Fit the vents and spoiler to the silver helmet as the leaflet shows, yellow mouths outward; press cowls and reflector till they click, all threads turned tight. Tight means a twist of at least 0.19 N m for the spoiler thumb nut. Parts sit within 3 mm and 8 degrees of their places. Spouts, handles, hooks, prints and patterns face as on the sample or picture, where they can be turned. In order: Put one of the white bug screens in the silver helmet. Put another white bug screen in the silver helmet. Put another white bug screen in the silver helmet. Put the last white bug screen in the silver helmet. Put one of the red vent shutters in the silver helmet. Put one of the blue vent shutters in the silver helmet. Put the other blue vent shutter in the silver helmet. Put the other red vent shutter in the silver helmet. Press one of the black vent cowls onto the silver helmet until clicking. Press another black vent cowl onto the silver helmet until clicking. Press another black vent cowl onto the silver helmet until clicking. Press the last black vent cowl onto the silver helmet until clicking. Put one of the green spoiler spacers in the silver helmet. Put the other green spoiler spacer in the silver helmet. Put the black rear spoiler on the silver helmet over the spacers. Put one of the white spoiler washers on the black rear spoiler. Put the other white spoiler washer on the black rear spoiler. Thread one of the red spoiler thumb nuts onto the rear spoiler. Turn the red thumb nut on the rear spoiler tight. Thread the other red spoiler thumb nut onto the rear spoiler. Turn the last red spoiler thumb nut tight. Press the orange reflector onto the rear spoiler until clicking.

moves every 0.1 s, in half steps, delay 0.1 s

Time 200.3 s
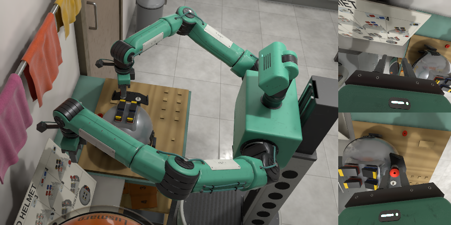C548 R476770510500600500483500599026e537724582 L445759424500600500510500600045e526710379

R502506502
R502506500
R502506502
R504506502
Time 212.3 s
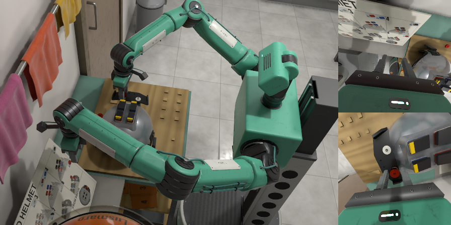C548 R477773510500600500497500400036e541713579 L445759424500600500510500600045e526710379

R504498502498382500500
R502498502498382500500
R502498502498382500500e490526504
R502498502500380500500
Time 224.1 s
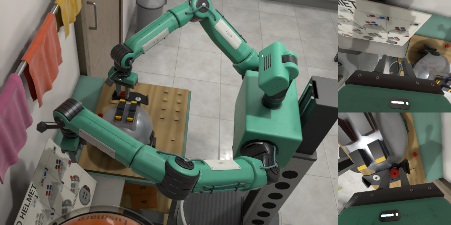C548 R476774510500600500405500533026e547699569 L445759424500600500510500600045e526710379

hold
R502500502500500498510
R504498502
hold
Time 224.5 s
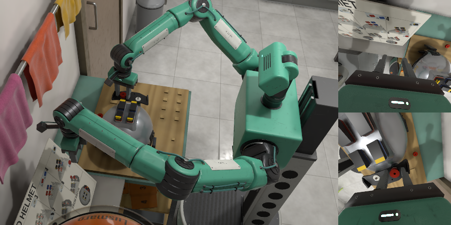C548 R476774510501600501406500533036e547699569 L445759424500600500510500600045e526710379

hold
R502496500498484502500
R502498500498458502500
R502500502500430500500
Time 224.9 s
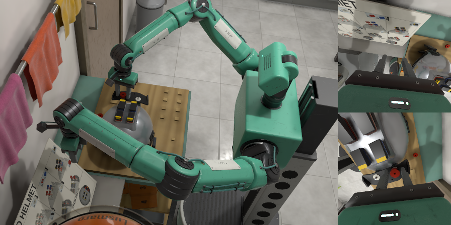C548 R476774510500600500402500520036e547700570 L445759424500600500510500600045e526710379

R504500502500406500500
R504498502498394500500
R502498502498390500500
R502498502500388502500e484530515
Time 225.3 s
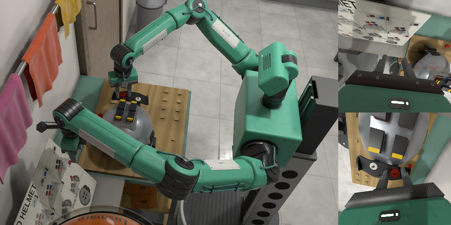C548 R477774510501600500414501450036e544706575 L445759424500600500510500600045e526710379

R504500500500388502500
R504498500498388500500
R504500502498388500500
R502498504498386500500e488528510
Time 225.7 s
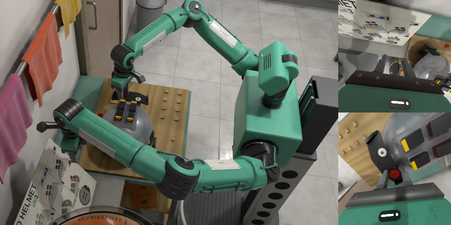C548 R477774510500600500477500403036e541712578 L445759424500600500510500600045e526709379

R502498502500386502500
R502498502498388502500
R504498502498388500500
R502500504500388500500
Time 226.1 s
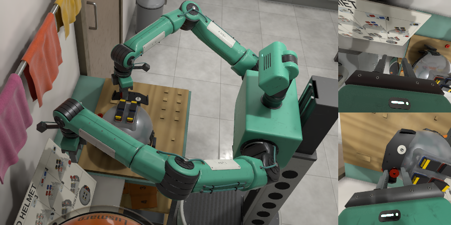C548 R477774511500600500556500417036e540718581 L445759424500600500510500600045e526709379

R502500502500388502500e490524502
R502498500498388500500
R502496500498388500500
R500498502500388500500
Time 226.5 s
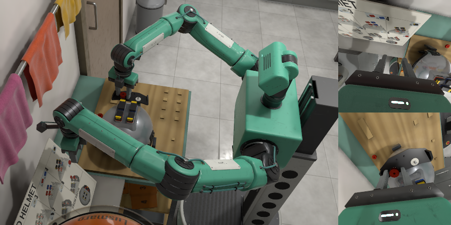C548 R477774511500600500599500483036e538723582 L445759424500600500510500600045e526709379

R502500502500388502500e492520500
R502500502498388500500
R502498502498388500500
R500498502500386500500
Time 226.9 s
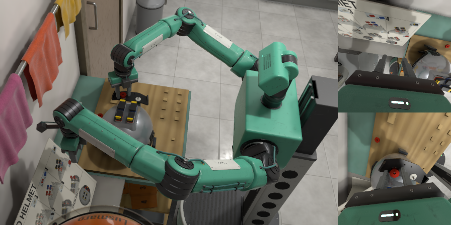C548 R476774511500600500580500560036e537727583 L445759424500600500510500600045e526710379

R502498500500388500500e492518496
R502498498498388500500
R502498500498388500500
R502500502500398502500
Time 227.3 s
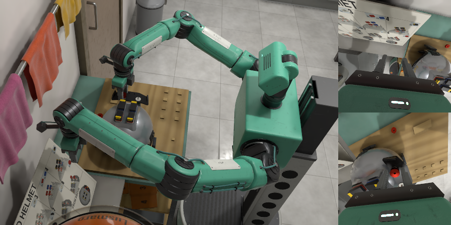C548 R476774510500600500511500599036e535731583 L445759424500600500510500600045e526709379

R502498500500418502500
R502498500500446500480
R502498500500476500500
hold
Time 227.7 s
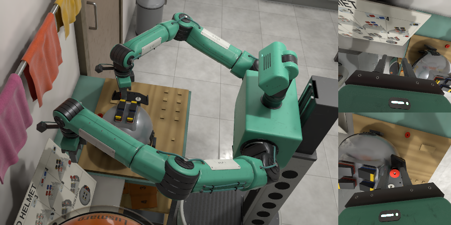C548 R476774510500600500470500595027e535733583 L445759424500600500510500600045e526709379

R502498502500500500500
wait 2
R502500502500526500500e502492498
R504500502500556500500
R504500502500582500500
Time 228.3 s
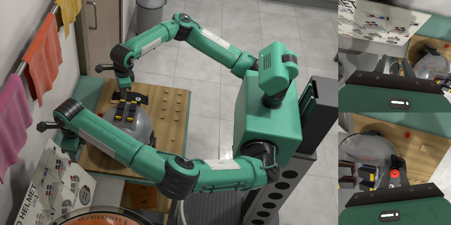C548 R476774510500600500482500598027e535731583 L445759424500600500510500600045e526709379

R504500502500598500500
R504500502502606500500
R504500500502606500500
R504500500502608500500e502484492
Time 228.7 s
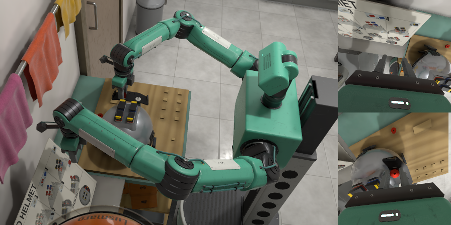C548 R476774511500600499550501587027e536729583 L445759424500600500510500600045e526710379

R504500500502608498500
R504500500502608498500
R504500500502608498500e504480490
R504500500502608498500
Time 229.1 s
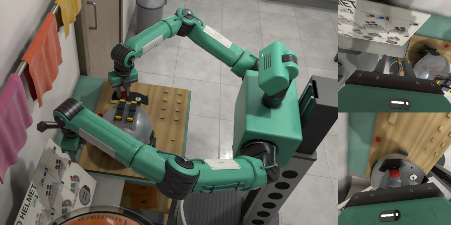C548 R476774511499600499597501526027e537725583 L445759424500600500510500600045e526710379

R504500500502608498500
R504500500502608498500
R502500500500608498500e502480486
R502500498500608498500
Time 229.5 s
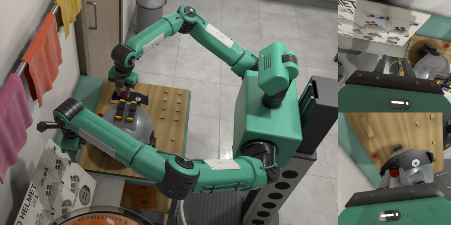C548 R477774511499600500587501451027e539720581 L445759424500600500510500600045e526710379

R502500498500608498500
R502500498500608498500
R502500498500604498500e504480486
R502500498500588498500
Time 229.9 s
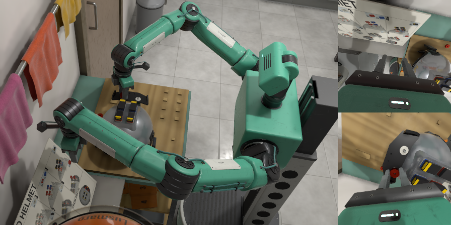C548 R477774511499600501527501404027e540715579 L445759424500600500510500600045e526710379

R502500500500572498500
R502500500500564498500
R502500500500562500500
R502500500500562500500
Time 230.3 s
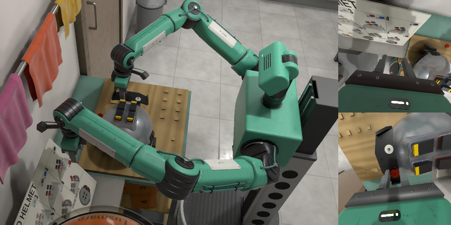C548 R477774510500600500474500403027e542712578 L445759424500600500510500600045e526710379

R500500500500562500500
R500500500500562500500e504484486
R502500500500562500500
R502500500500562500500
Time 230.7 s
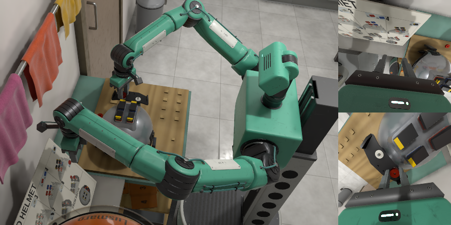C548 R477774510500600500435500424027e543708576 L445759424500600500510500600045e526710379

R500500500500562498500
R502500500500562498500
R502500500500558500500
R502500502500538500500
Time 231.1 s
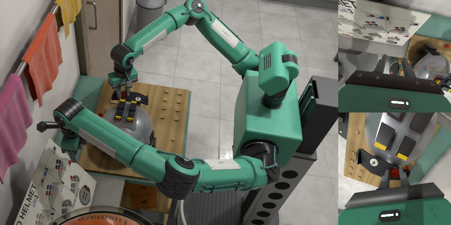C548 R476774510500600500409500460027e544705574 L445759424500600500510500600045e526710379

R502498502500492500500
hold
hold
hold
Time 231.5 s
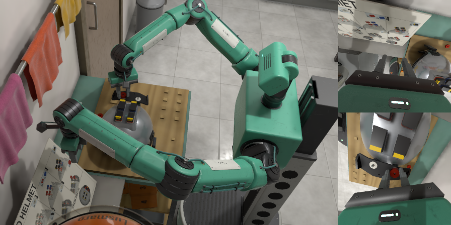C548 R476774510500600500408500462027e544706575 L445759424500600500510500600045e526710379

hold
R502498500500502500500
R502498500500508500500
R502498500500512500500
R502498500500512500500
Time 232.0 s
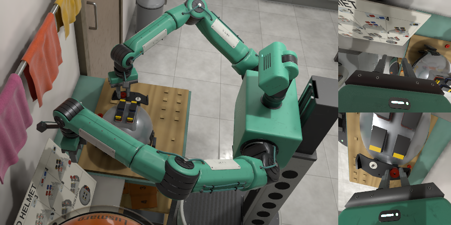C548 R476774510500600500406500465027e544705574 L445759424500600500510500600045e526710379

R502498502500508500500
hold
hold
R502498502500502500510
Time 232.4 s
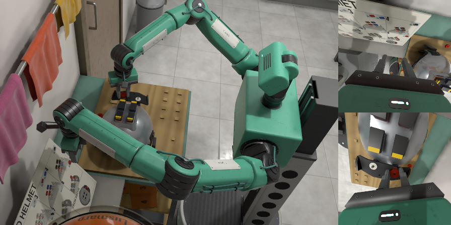C548 R476774510500600500406500467027e544705574 L445759424500600500510500600045e526710379

R502498500500502500508
hold
hold
hold
hold
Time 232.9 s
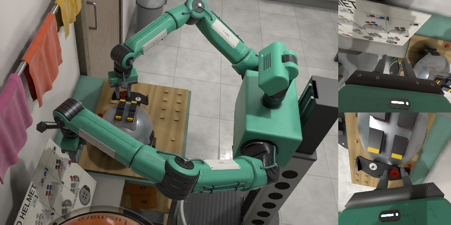C548 R476774510500600500405500468035e544705574 L445759424500600500510500600045e526710379

R504486502
R502474502500498500500
R496462506500484500500
R486460510500466500506
R473466517500452500500
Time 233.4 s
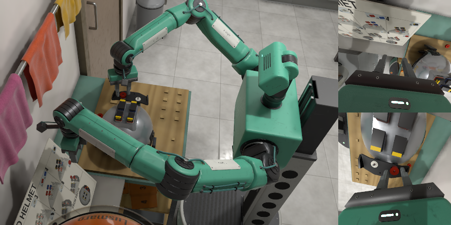C548 R476768511500600500408500461035e545704574 L445759424500600500510500600045e526710379

R459478523500446500500
R451496528500440500500
R447512530498436502500
R449530530498432502500
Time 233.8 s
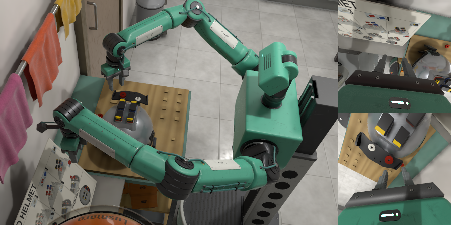C548 R466765515500600500431500427041e540711573 L445759424500600500510500600045e526710379

R453542528500430502500
R457552523500428502500e470550485
R459558519500428502500e472550485
R463562519500428502500e472552485
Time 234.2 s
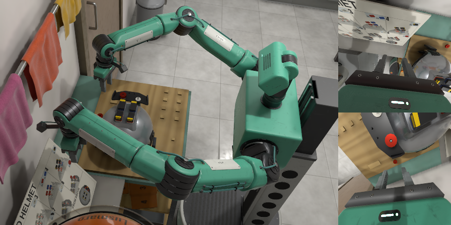C548 R456775520500600500475500403041e534721571 L445760424500600500510500600045e526710379

R469566517500428500500
R475568517500428500500
R478570513500426502500
R484570511498426502500
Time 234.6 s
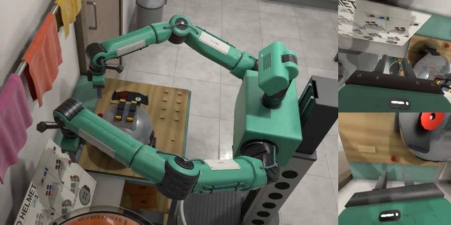C548 R449789524501600500527500404041e530732570 L445760424500600500510500600045e526709379

R488572508498426502500
R494574506500428502500
R502572504500430500500
R506566502500436500500
